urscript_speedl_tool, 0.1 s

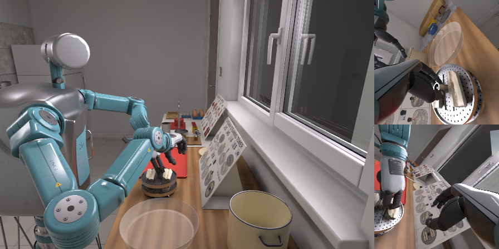R -33 362 788, 22 90 38, 45 -44 78, 40, tips 15 19 124, 21 74 125, 4 75 125. L -121 468 881, 25 96 12, -46 1 89, 17, tips 15 -30 124, 21 -62 125, 4 -62 126. Base. Camera 573, 0 29 96, 100 -1 0

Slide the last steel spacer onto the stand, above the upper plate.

speedl(in_tool([0.000, 0.000, 0.000, 0.00, 0.00, 0.00]), a=5) # right
rq_move(149) # right
set_thumb([0.000, 0.000, 0.000]) # right
set_index([0.000, 0.000, 0.000]) # right
set_middle([0.000, 0.000, 0.000]) # right
speedl(in_tool([0.005, 0.000, 0.017, 0.00, 0.00, 0.00]), a=5) # left
rq_move(250) # left
set_thumb([0.000, 0.000, 0.000]) # left
set_index([0.000, 0.000, 0.000]) # left
set_middle([0.000, 0.000, 0.000]) # left
set_base([0.000, 0.000, 0.00])
